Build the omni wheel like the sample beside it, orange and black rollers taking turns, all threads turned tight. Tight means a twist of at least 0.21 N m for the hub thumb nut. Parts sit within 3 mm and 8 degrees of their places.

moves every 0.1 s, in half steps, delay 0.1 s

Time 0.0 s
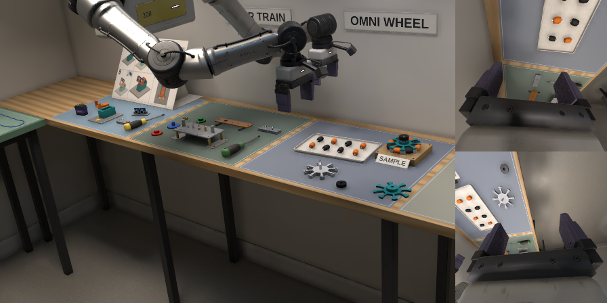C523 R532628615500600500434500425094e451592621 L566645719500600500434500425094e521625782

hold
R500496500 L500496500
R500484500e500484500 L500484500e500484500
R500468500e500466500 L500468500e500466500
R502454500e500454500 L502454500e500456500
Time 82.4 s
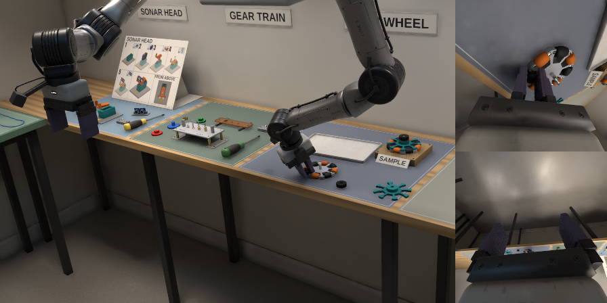C523 R407601533500600500422500562094e409566614 L539692642536593512588462530017e585611599

hold
L500502500500500500510
L500502500500500500507
hold
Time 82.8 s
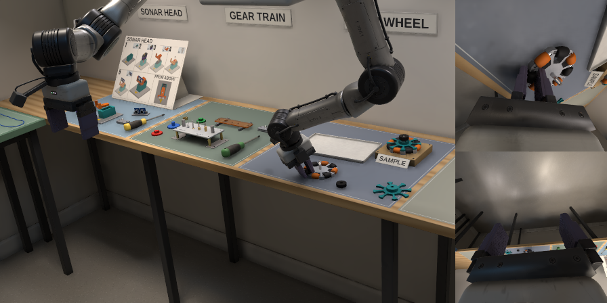C523 R407601533500600500422500562094e409566614 L539692642536593512588462530017e585611599

hold
hold
hold
L500494500
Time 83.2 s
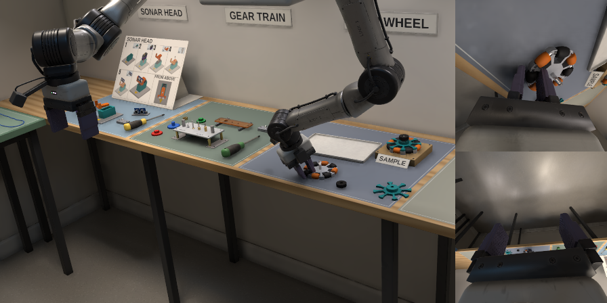C523 R407601533500600500422500562094e409566614 L539692642536593512588462530024e585611599

L500482500
L505468497498498500525
L516454490494490501500
L530450480491482504500
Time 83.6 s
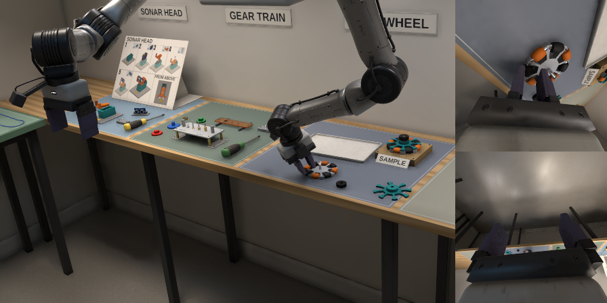C523 R407601533500600500422500562094e409566614 L541686641535593512587463533024e589610598

L544458470487474505500
L552472462486468508500
L555482459486466508500
L559490458487466507500
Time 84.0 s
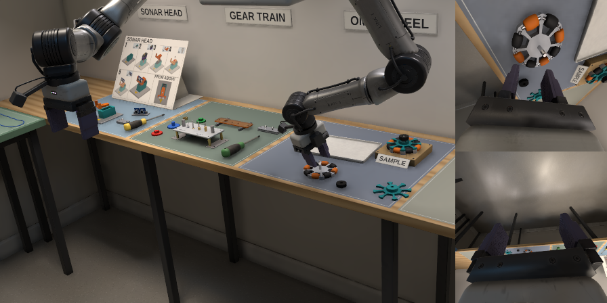C523 R407601533500600500422500562094e409566614 L549679634528595510580471552046e600604595

L559494458487466507500
L559498458487464507500
L557500458488464509500
L557500458490466509500
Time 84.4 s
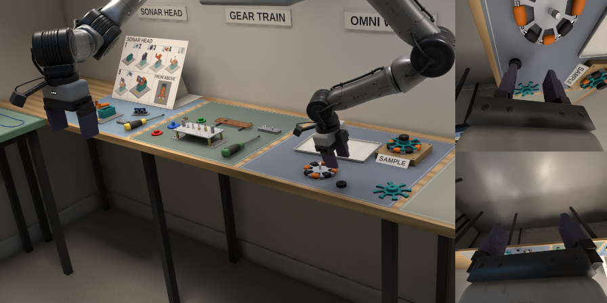C523 R407601533500600500422500562094e409566614 L562678625521598507565481573049e614594590

L559500458490466509500
L559500456490464509500
L559500458492464510500
L557500456492464510500
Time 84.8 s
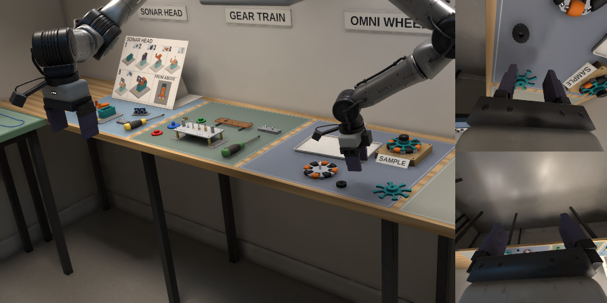C523 R407601533500600500422500562094e409566614 L576678615511599504542491590049e627580585

L559500456492464510500
L557502458494466510500
L558504460494466510500
L547506467496470509500
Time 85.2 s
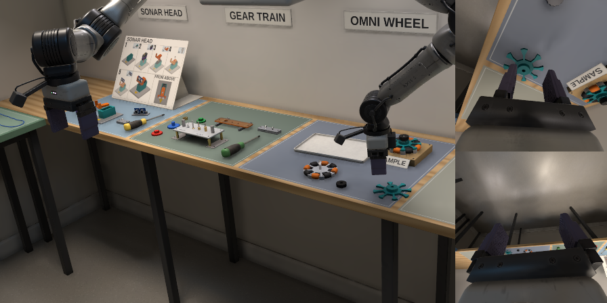C523 R407601533500600500422500562094e409566614 L587678607504600502521497598049e632572583

L531510477498480507500
L515510488499490502500
L505506497498496500500
hold
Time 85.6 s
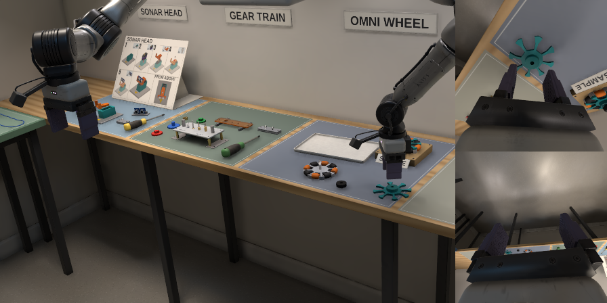C523 R407601533500600500422500562094e409566614 L593680603500600500507500600049e635567582

hold
hold
hold
L500512502
L501526504
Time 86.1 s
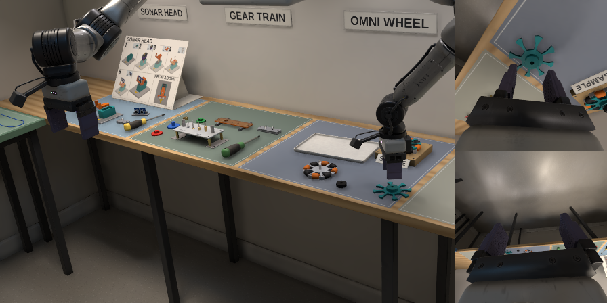C523 R407601533500600500422500562094e409566614 L593681603500600500507500600049e635568583

L501544504
L500554502
L500546500
L500530500
